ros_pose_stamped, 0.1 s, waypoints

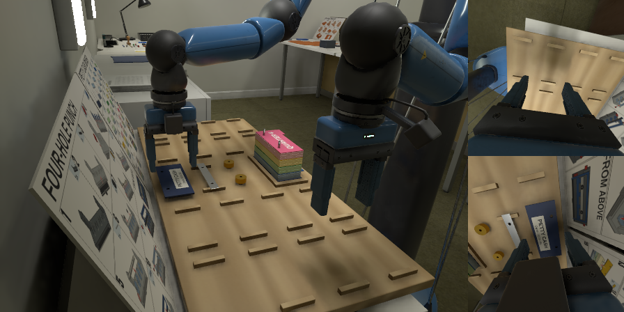R 564 -1 69, 0 1 -100, 100 -1 0, 74. L 369 301 120, 0 0 -100, 100 0 0, 68. Base. Camera 667 635 372, -32 -85 -41, -94 34 3
right_pose: {position: {x: 0.5637, y: -0.0005, z: 0.0689}, orientation: {x: -0.710, y: -0.704, z: -0.001, w: 0.004}}
right_gripper: {position: 0.0741}
left_pose: {position: {x: 0.3692, y: 0.3006, z: 0.1202}, orientation: {x: -0.707, y: -0.708, z: 0.002, w: 0.001}}
left_gripper: {position: 0.0681}
base: {forward: 0.0000, left: 0.0000, turn_left: 0.000}

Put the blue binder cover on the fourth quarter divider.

right_pose: {position: {x: 0.5637, y: -0.0005, z: 0.0649}, orientation: {x: -0.708, y: -0.706, z: -0.001, w: 0.003}}
left_pose: {position: {x: 0.3691, y: 0.3005, z: 0.1205}, orientation: {x: -0.709, y: -0.705, z: 0.004, w: 0.000}}
base: {forward: 0.0004, left: 0.0002, turn_left: 0.000}
